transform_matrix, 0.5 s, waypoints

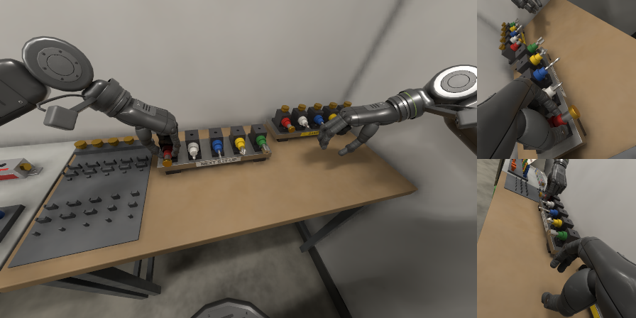R 456 -366 97, 0 27 -96, 44 86 25, 40, tips 15 19 125, 23 74 125, 6 75 125, -10 40 66, -21 39 60. L 538 61 71, 4 0 -100, 0 100 0, 5, tips 16 -33 124, 15 -61 125, 7 -45 63, -10 -42 56, -22 -41 51. Base. Head -15 31. Camera 216 -24 363, 66 -22 -72, -24 -97 7
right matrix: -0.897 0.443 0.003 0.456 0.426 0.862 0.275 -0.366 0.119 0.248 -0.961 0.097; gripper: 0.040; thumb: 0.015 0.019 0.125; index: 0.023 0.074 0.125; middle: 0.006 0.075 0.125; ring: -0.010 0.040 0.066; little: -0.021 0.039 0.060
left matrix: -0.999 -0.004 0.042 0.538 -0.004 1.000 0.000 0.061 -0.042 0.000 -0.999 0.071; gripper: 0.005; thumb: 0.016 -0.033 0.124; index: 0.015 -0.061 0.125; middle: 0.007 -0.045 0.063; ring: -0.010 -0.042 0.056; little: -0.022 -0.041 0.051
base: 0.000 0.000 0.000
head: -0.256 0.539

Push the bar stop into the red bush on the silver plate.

right matrix: -0.897 0.443 0.002 0.457 0.426 0.862 0.275 -0.366 0.120 0.248 -0.961 0.097; index: 0.024 0.074 0.125; ring: -0.009 0.040 0.066; little: -0.021 0.039 0.059
left matrix: -0.999 -0.006 0.046 0.541 -0.006 1.000 0.000 0.062 -0.046 0.000 -0.999 0.070; gripper: 0.014; thumb: 0.015 -0.025 0.125; index: 0.015 -0.069 0.126; middle: 0.007 -0.045 0.065; ring: -0.010 -0.041 0.057; little: -0.021 -0.041 0.052
